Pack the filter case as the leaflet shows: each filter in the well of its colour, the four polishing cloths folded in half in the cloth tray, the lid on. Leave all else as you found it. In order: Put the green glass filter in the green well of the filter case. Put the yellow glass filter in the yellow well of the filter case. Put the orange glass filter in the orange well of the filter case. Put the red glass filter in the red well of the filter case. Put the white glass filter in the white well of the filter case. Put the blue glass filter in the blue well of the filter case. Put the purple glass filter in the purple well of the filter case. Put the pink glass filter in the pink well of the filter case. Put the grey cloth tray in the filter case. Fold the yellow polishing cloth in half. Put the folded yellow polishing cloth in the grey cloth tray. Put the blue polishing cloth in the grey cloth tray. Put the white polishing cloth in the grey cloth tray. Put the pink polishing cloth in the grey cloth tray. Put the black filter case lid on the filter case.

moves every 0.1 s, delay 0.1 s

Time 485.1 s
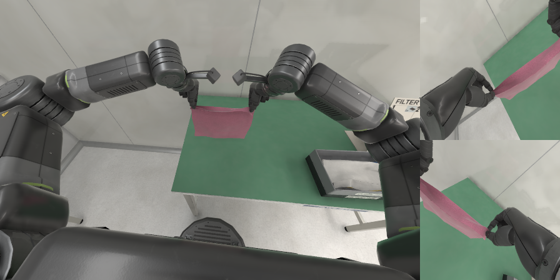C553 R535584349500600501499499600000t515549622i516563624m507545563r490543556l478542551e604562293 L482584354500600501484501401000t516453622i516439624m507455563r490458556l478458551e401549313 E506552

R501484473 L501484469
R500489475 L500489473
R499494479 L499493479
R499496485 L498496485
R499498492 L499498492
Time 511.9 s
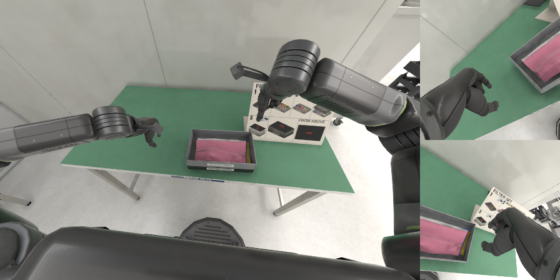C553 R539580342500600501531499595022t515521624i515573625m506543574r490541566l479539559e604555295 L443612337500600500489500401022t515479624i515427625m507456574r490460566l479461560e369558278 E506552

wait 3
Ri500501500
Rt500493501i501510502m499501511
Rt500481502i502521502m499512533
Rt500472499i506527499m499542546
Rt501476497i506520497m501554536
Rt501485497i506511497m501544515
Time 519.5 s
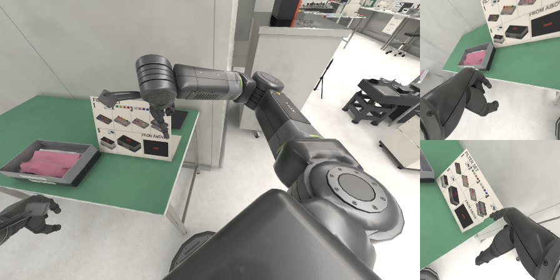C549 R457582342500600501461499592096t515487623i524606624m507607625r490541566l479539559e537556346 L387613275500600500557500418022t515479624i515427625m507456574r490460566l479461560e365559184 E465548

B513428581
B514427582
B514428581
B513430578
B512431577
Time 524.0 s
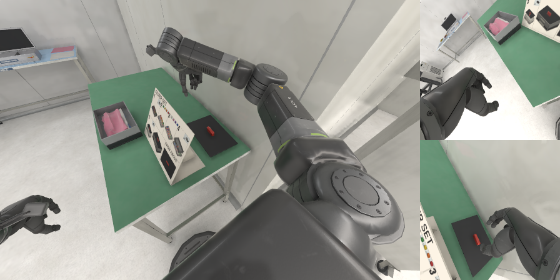C549 R476582399500600500543500590050t515514624i524579625m507579625r490540566l478539560e537551348 L387613275500600500557500418022t515479624i515427625m507456574r490460566l479461560e369559182 E465548

R524506510500517500500
R522510509500517500500
R521513509500516499500
R520518508500515499500e501504500
R520523507500513500500
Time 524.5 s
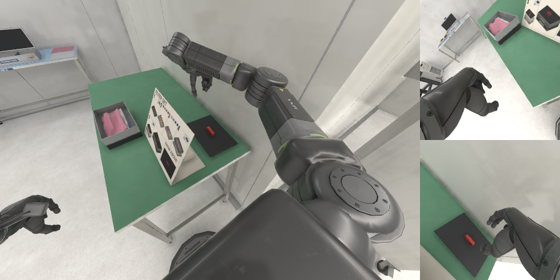C549 R487587404500600500567500574050t515514624i524579625m507579625r490540566l478539560e538553348 L387613275500600500557500418022t515479624i515427625m507456574r490460566l479461560e369559182 E465548

R520531506501511500500
R518540504501508500500
R514544502500507500500
R509545500500506500500
R506546498500506500500
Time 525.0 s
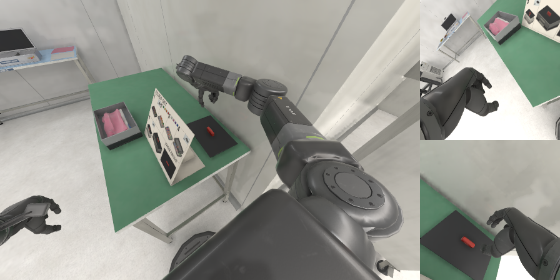C549 R495606407500600500578500562050t515514624i524579625m507579625r490540566l478539560e541561348 L387613275500600500557500418022t515479624i515427625m507456574r490460566l479461560e369559182 E465548

R505547497500505500500
R505546497500505500500e497519497
R505545498500505500500e495517497
R504539498500505500500
R504533498500504501500
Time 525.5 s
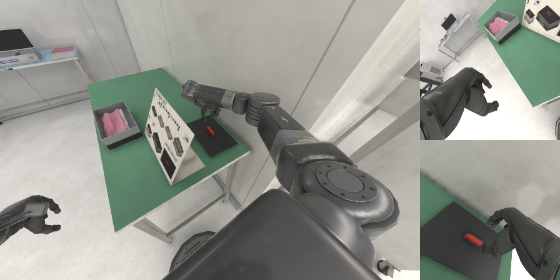C549 R497629406500600500584500555050t515514624i524579625m507579625r490540566l478539560e540571347 L387613275500600500557500418022t515479624i515427625m507456574r490460566l479461560e369559182 E465548

R503523498501503500500
R503515498501502500500
R501506499
hold
hold
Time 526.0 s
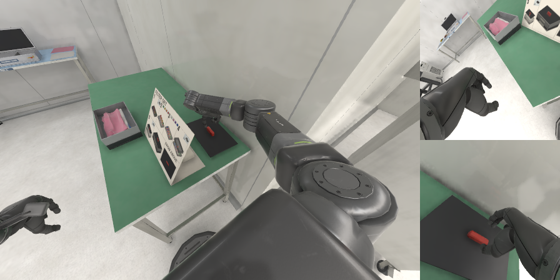C549 R498638406500600500586500551050t515514624i524579625m507579625r490540566l478539560e539576345 L387613275500600500557500418022t515479624i515427625m507456574r490460566l479461560e369559182 E465548

hold
hold
hold
R500498499
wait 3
R500504499t500505500i500495500m500495500
R500509499t500506500i500497500m500498500r500500499l501500499
R501517499t500502500m500499500r500500499l501500500
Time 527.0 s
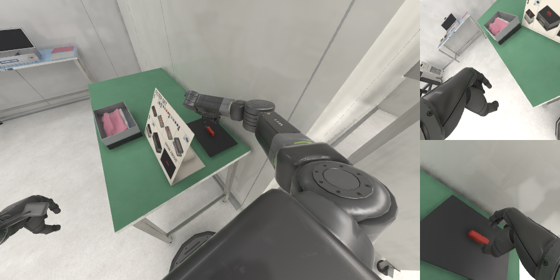C549 R498638406500600500586500551048t515515624i524578625m507578625r490540566l478539560e538576345 L387613275500600500557500418022t515479624i515427625m507456574r490460566l479461560e369559182 E465548

R502523500t500502500i500498500m500499500
R501527499499500500500t501510498i500494499m500494499r500500498l500500498
R501526499t500502500i500499500m500499500r500500501l500501500
R500520499t500498500i500501500m500500501r500500501l500500501
R501514499l500500501
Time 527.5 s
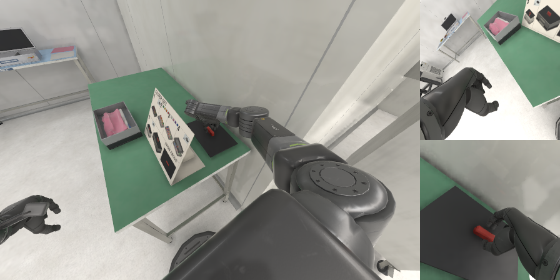C549 R498651405500600499586500551036t515523624i524573625m507574625r490540566l479539559e535581343 L387613275500600500557500418022t515479624i515427625m507456574r490460566l479461560e369559182 E465548

R500506499
hold
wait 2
Rt500505500i500495500m500494499
hold
Ri500495500m500494500
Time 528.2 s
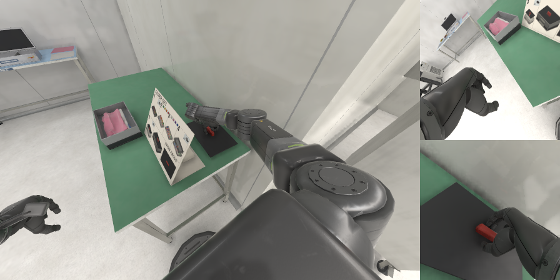C549 R498654405500600499586500551038t515521624i524573625m507573626r490540566l479539560e534583342 L387613275500600500557500418022t515479624i515427625m507456574r490460566l479461560e369559182 E465548

Rt500503500i500495500m500495500
Rt500503500i500496500m500495500
Rt500503500i500495500m500495500
Rt500503500i500495500m500495500
Rt500504500i500495500m500495500
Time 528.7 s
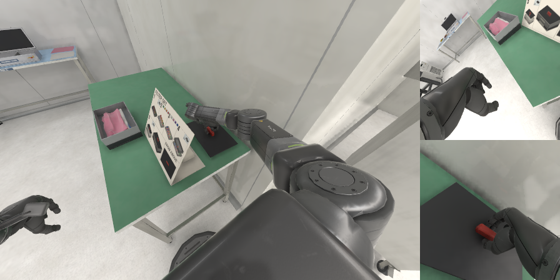C549 R498654405500600499586500551023t515526624i524565625m507564625r490540566l479539560e534583342 L387613275500600500557500418022t515479624i515427625m507456574r490460566l479461560e369559182 E465548

Ri500495500m499500500
Rt500504500i500499500m500501499
Rt500504500i500501499
Rt500504500i500501500
Rt500506499i499494499m500496499
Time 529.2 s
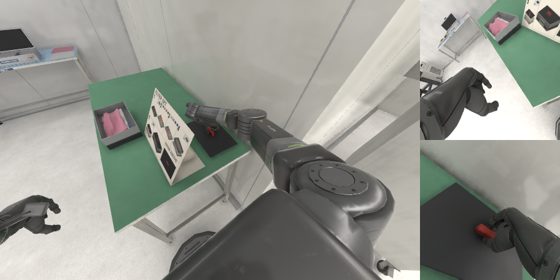C549 R498654405500600499586500551017t515531624i524563626m507563625r490540566l479539560e534583342 L387613275500600500557500418022t515479624i515427625m507456574r490460566l479461560e369559182 E465548

Rt502520493i498485496m499488496r500500497l500500498
Rt504532485i497479492m499482492l501500497
Rt505536482i496478491m499482491r500500497
Rt505537481i496478491m498481491r500500497l501501497
Rr500500497
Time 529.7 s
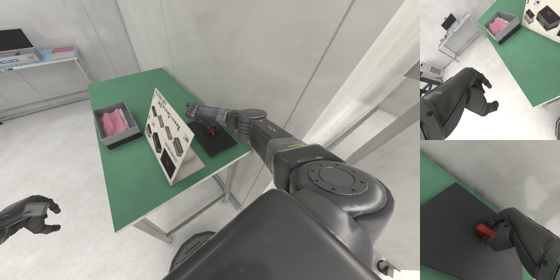C549 R498654405500600499586500551012t516534624i524561626m508561625r490540563l479539557e533583342 L387613275500600500557500418022t515479624i515427625m507456574r490460566l479461560e369559182 E465548

Rr500500497l500500498
Rr500501497l500500498
hold
Rt504538480r500501497l500501498
hold
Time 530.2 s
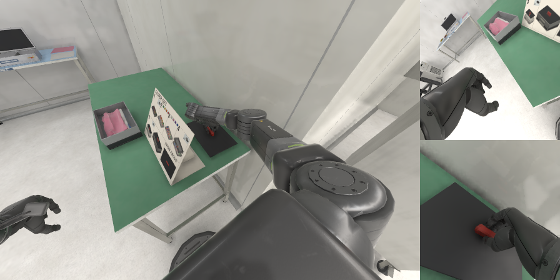C549 R498654405500600499586500551012t516533624i527559625m503560625r490541558l479540553e533583342 L387613275500600500557500418022t515479624i515427625m507456574r490460566l479461560e369559182 E465548

hold
R501495499i493479490r500501499l500501499
R501492499
R501487500
R501485500e504491503
R501483500
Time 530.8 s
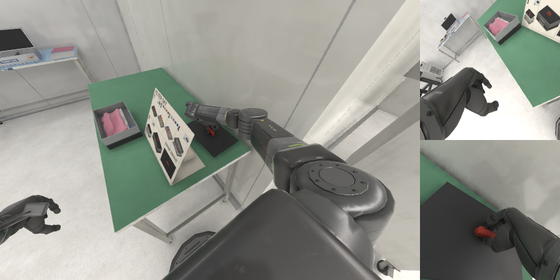C549 R498652405500600499586500551011t514531624i531556624m503560625r490542556l478542551e535583343 L387613275500600500557500418022t515479624i515427625m507456574r490460566l479461560e369559182 E465548

R500482499
R500483499i490481491m502482490r499501499
R500483499
R500483499t508540479i494480491m503481490
R499480499i503481492
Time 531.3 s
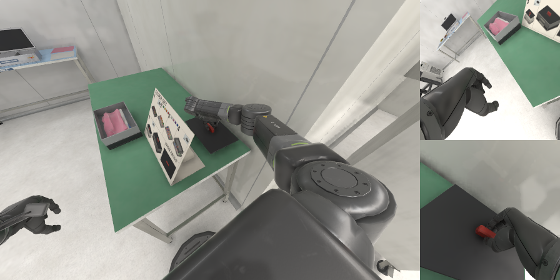C549 R498645405500600499586500551011t513532624i517559625m501558624r490543556l478542551e537579344 L387613275500600500557500418022t515479624i515427625m507456574r490460566l479461560e369559182 E465548

R499475499t504539479i504480492m504486492
R498470499t501539480i501478491
R497468499i498477490m502487493
R497467499t499538480m499487493
R497468499501501500500i503479491m499488494e501485503
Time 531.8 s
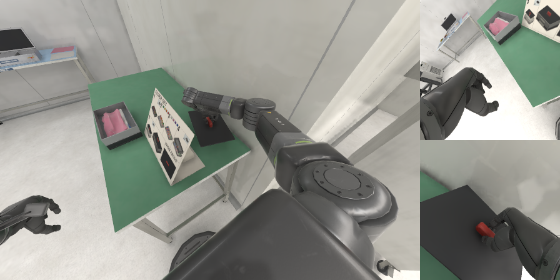C549 R497634405500600499586500552011t519533624i518560625m507558624r489543556l478542551e538575345 L387613275500600500557500418022t515479624i515427625m507456574r490460566l479461560e369559182 E465548

R497470499e500485503
R498477499
R499484499t500538480i493479490m497484491
Rt508536482i492482492m496479489
Rt513535482i494484492m496477488
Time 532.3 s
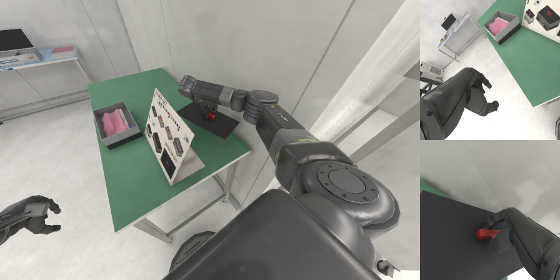C549 R495622405500600500586500551010t508535623i528555624m509564626r489543556l478542551e538569347 L387613275500600500557500418022t515479624i515427625m507456574r490460566l479461560e369559182 E465548

hold
Rt514536482i492484492
hold
Rt515537481
R500500499500502500500
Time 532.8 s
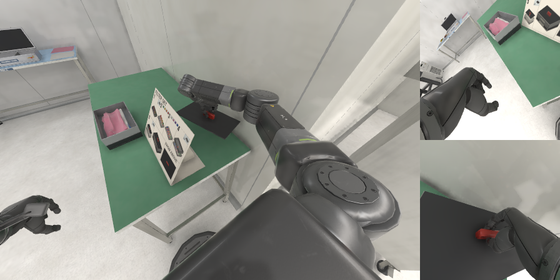C549 R495621405500600500586500551010t508535623i524556625m509563626r489543556l478542551e538569347 L387613275500600500557500418022t515479624i515427625m507456574r490460566l479461560e369559182 E465548

R500503499500504500500t515537480
R500505498500505500500
R500506498500506500500
R500506498500506500500
R500507499500507500500t508538480i497478490m497483491
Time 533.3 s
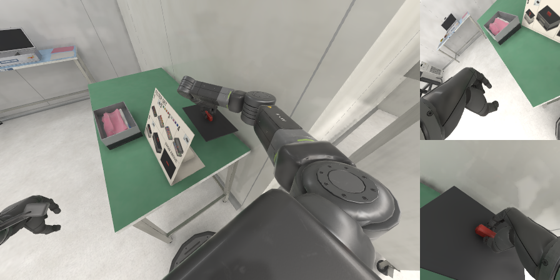C549 R495623405500600500589500546012t515533624i523559626m509560625r489543556l478542551e536570346 L387613275500600500557500418022t515479624i515427625m507456574r490460566l479461560e369559182 E465548

R500507499500506500500
R500508499500506500500
R501509499501505500500t503539480m496486492
R501511499501504501500
R501514499
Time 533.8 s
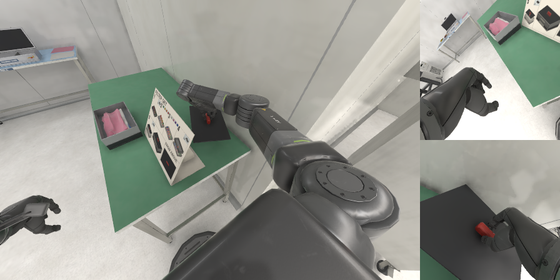C549 R495628405500600500593500536011t519533624i521560626m508558624r489543556l478542551e532572346 L387613275500600500557500418022t515479624i515427625m507456574r490460566l479461560e370559182 E465548

R501515499500501500500
R501516499
R501516500500501500500t504538480m500485492
R502516500
R502515500
